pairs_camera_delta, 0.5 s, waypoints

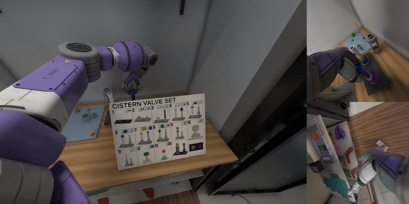R 121 587 321, -75 -30 59, 22 74 64, 96, tips 15 -12 123, 21 106 124, 4 106 125, -13 107 122. L -125 -63 613, 1 79 61, 98 -12 15, 32, tips 15 -22 125, 24 -69 126, 6 -69 126, -10 -40 66. Base. Head 35 37. Camera 1338, 0 -79 -61

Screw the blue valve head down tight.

R: position x=+0 y=+0 z=+0 thumb thumb_x=+0 thumb_y=+0 thumb_z=+0 index index_x=+0 index_y=+0 index_z=+0 middle middle_x=+0 middle_y=+0 middle_z=+0 ring ring_x=+0 ring_y=+0 ring_z=+0 | L: position x=+0 y=+0 z=+0 rotation rx=-0.1 ry=+2.3 rz=+1.8 grip=-18 thumb thumb_x=+2 thumb_y=-28 thumb_z=-9 index index_x=-2 index_y=+16 index_z=-5 middle middle_x=-1 middle_y=+13 middle_z=-4 ring ring_x=+0 ring_y=+0 ring_z=-3 | base forward=+0 left=+0 turn_left=+0.0
